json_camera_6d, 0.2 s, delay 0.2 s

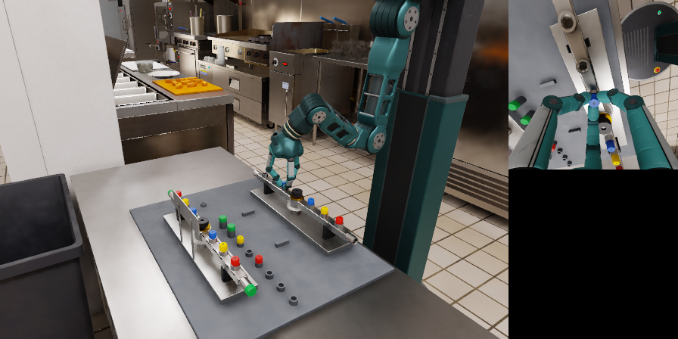R 90 40 1057, -1 91 42, 96 12 -25, 10, tips 0 -12 151, 13 8 151, -11 7 150. Base. Camera 571, 0 -91 -41
{"arm": {"position": [0.090, 0.040, 1.057], "rotation": [0.277, -0.402, 0.873, 0.961, 0.121, -0.249], "gripper": 0.010, "thumb": [0.000, -0.012, 0.151], "index": [0.013, 0.008, 0.151], "middle": [-0.011, 0.007, 0.150]}, "base": [0.000, 0.000, 0.000]}

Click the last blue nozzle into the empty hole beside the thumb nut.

{"arm": {"position": [0.091, 0.039, 1.057], "rotation": [0.277, -0.406, 0.871, 0.961, 0.114, -0.252], "gripper": 0.035, "thumb": [0.000, 0.020, 0.128], "index": [-0.025, -0.014, 0.116], "middle": [0.026, -0.014, 0.116]}, "base": [0.000, 0.000, 0.000]}
